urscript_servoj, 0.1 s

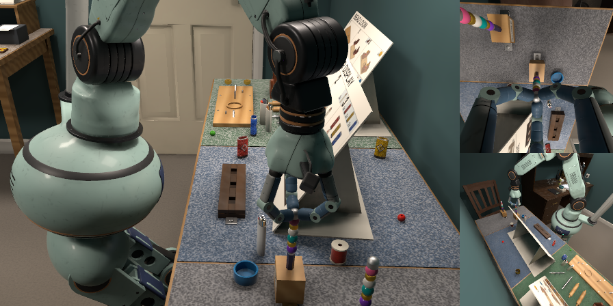R joints 70 28 98 11 51 154, 169 -478 152, 1 0 -100, -64 77 0, 10, tips 0 -13 131, 12 5 131, -10 7 131. Torso joints 248. Base. Camera -106 -951 548, 30 83 -47, 94 -34 0
servoj([1.2130, 0.4851, 1.7110, 0.1993, 0.8968, 2.6822])
rq_move(238)
set_thumb([0.000, -0.013, 0.131])
set_index([0.012, 0.005, 0.131])
set_middle([-0.010, 0.007, 0.131])
set_torso([0.248])
set_base([0.000, 0.000, 0.0000])

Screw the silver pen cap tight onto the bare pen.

servoj([1.2137, 0.4877, 1.7101, 0.1989, 0.8937, 2.9607])
rq_move(255)
set_thumb([0.000, -0.004, 0.125])
set_index([-0.002, 0.001, 0.122])
set_middle([-0.001, -0.003, 0.123])
